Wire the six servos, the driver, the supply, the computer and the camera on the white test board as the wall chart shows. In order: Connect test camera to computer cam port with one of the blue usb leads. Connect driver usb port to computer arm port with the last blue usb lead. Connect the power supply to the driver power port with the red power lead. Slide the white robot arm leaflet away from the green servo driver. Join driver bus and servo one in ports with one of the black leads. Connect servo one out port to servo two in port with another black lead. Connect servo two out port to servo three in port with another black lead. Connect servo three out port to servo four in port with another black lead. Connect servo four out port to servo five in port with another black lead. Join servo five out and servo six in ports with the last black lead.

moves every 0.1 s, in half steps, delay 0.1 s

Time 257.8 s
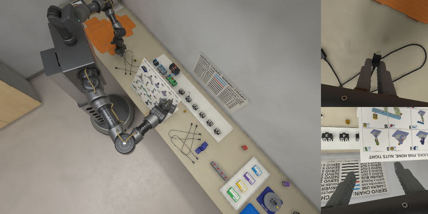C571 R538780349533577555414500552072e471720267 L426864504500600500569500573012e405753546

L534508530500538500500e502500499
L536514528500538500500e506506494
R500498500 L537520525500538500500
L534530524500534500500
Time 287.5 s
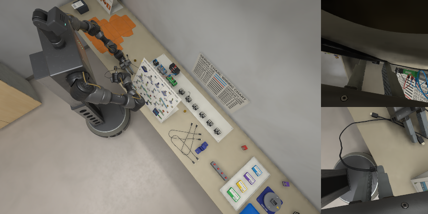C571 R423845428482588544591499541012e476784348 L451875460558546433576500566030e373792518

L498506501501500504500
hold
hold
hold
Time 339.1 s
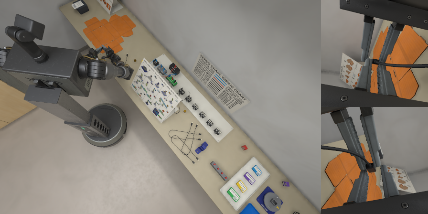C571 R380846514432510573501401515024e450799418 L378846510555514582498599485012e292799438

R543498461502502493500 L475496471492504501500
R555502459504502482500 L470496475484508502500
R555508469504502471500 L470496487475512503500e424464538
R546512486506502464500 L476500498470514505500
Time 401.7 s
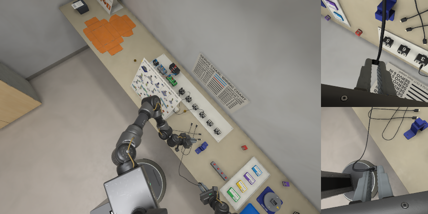C571 R588802214472580553594511533012e612753117 L588819289584554508465543583012e501753338

R502472540501502502500 L473464544479504514500
R502472540e513480542 L472460546478502516500
R502472540499502503500e513478542 L470462545475500518500
R500474542 L470460547474498522500
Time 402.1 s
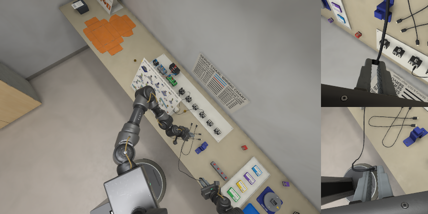C571 R588796222471579553594513532012e614751125 L583812298579561497463552577012e492738346

R500476542498502501500 L470462547473496525500
R500478542 L474462546472492527500
R503480544498504501500 L476466540472490529500
R501482544e508470546 L480468533473490531500
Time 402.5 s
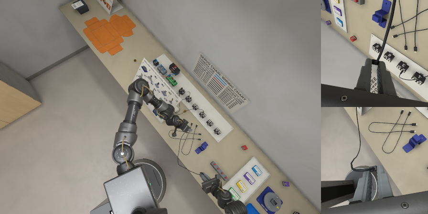C571 R589791230471580553594514531012e616747135 L577804307569571486452559565012e482725349

R501482544497502499500e510458545 L485470529475488530500
R503482544497502497500 L489472523475486530500
R502484546497504497500 L492474518477484530500
R502488546497504497500 L494476513479482529500
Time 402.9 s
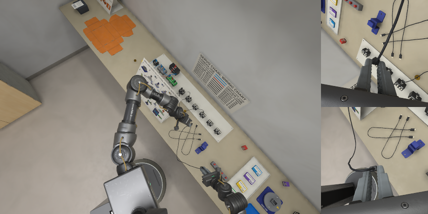C571 R589788240472581552595514529012e618740145 L573798312555581477435558549012e481717349

R502490546497502497500 L497480510479482531500e533466492
R503490548497502497500 L499480504479482531500e539470490
R503492548498504494500 L501482502481480530500
R503496548497506492500 L501484497483478530500
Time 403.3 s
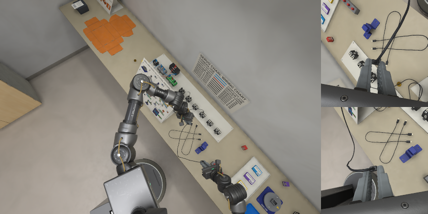C571 R589785249475583550595513527012e617737155 L572793315541587471419549532012e487711348

R502496546497504492500 L501484497483478530500
R500496547495504493500 L502484495483478530500
R503498548497504492500 L504484492483478530500
R503500548497506492500 L505488490485478529500
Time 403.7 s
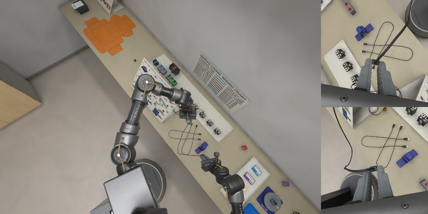C571 R590785259480585549597509524012e614734166 L572790314527590465407533512012e494708346

R503502548497506492500 L505488490485478529500
R501502549497506491500 L506488487485478529500
R502500546497504491500 L505488485487476528500
R502500540499504492500 L504490488489480523500
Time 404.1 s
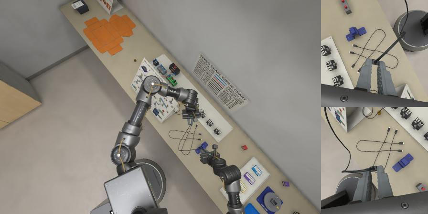C571 R590785269486587547598504520012e611731177 L573788312515590458401514495012e502707343

R500500530500504494500 L503492490490484519500
R500500517 L502494493493492511500
hold
hold
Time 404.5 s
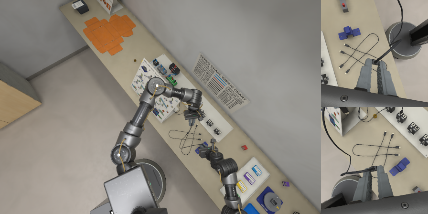C571 R590785276491588547598500518012e607729184 L574786310508588453402500483012e507706341

hold
hold
hold
hold
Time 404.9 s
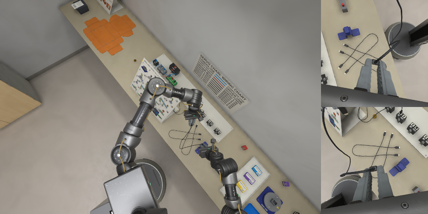C571 R590785276491588547598500518012e607729184 L574786310508588453401500483012e507706341

L499500498
hold
hold
L500500500
hold
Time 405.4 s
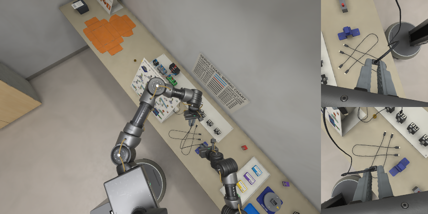C571 R590785276491588547598500518012e607729184 L574786310508588453401500483012e507706341

B503500500
B513500500
B528500500
B542500500
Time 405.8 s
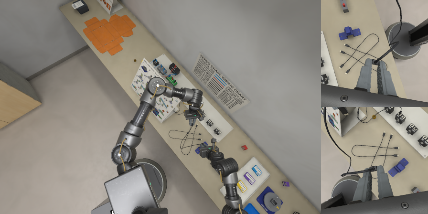C571 R592784276492588547598500518012e609729185 L576785311509588454401500483012e509706342

R513508506498500501500 B551500499
B556500499
B557500499
B552500500
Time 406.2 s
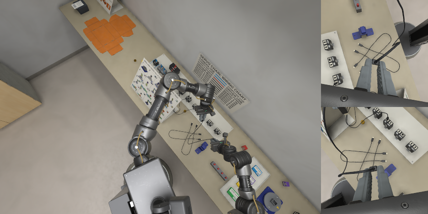C571 R613786286492588546598500517012e626729193 L597786321508588453401500483012e526706350

B542500500
B528500500
B514500500
B508500507
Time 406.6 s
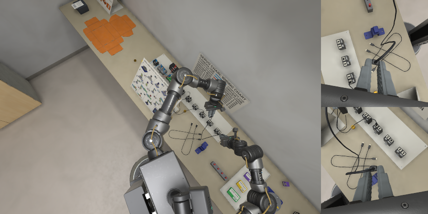C571 R627786293491588546598500517012e642729201 L611787327507588453401499483012e543706358

B514500519
B526501535
L503504508500498500500 B538502549
R512510515 L509510514 B547503561
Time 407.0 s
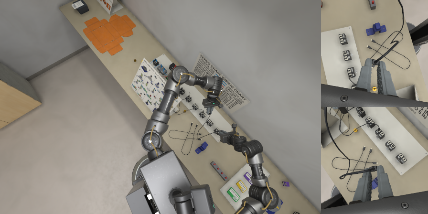C571 R625784301489588547597499524012e648729210 L607785335512588455403501476012e541706362

B554503569
R498502507 L500504506498500501500 B557504573
L493498498 B559504576
B558504575
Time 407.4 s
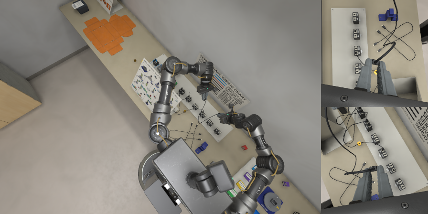C571 R625786335479588543590500543012e663729245 L599786363520588457410499457012e528707374

B553503568
L500500500 B547503560
B538502549
R500496494 B527501535
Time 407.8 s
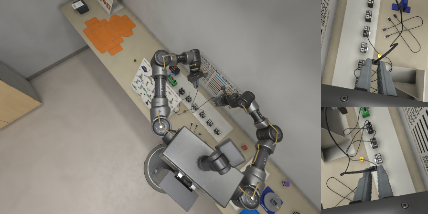C571 R616786364472588538581500559012e671728285 L586787387528588462420499440012e513707384

R498494490 L499494492 B515501519
hold
R502494489 L502494489
hold
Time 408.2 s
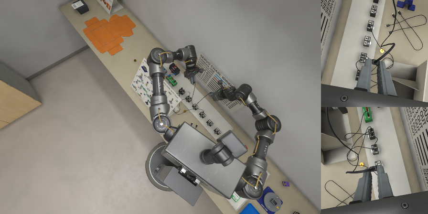C571 R613785370470588536578500563012e672728298 L582786393530588463423500437012e509707387

R502500499
hold
hold
hold
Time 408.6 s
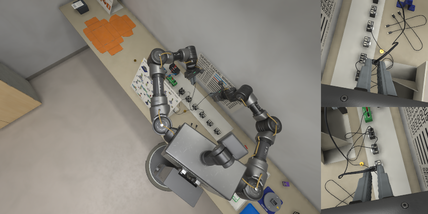C571 R614785370470588537578500563012e673729298 L582786392530588463423500437012e509707387

hold
hold
hold
hold
